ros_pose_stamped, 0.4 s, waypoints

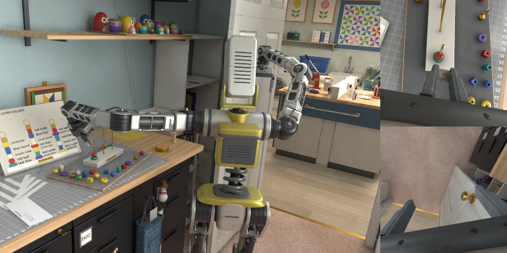R 471 -173 394, 0 0 -100, 0 100 0, 110. L 134 677 143, 44 -25 -86, -50 -87 0, 19. Base. Camera -1425 215 719, 96 -1 -29, 1 -100 7
right_pose: {position: {x: 0.4706, y: -0.1726, z: 0.3941}, orientation: {x: 0.000, y: 1.000, z: 0.000, w: 0.000}}
right_gripper: {position: 0.1100}
left_pose: {position: {x: 0.1336, y: 0.6774, z: 0.1434}, orientation: {x: 0.932, y: -0.249, z: 0.256, w: 0.066}}
left_gripper: {position: 0.0191}
base: {forward: 0.0000, left: 0.0000, turn_left: 0.000}

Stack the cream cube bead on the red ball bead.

right_pose: {position: {x: 0.4708, y: -0.1724, z: 0.3939}, orientation: {x: 0.000, y: 1.000, z: 0.000, w: 0.000}}
left_pose: {position: {x: 0.1585, y: 0.6715, z: 0.1800}, orientation: {x: 0.948, y: -0.167, z: 0.267, w: 0.047}}
left_gripper: {position: 0.0000}
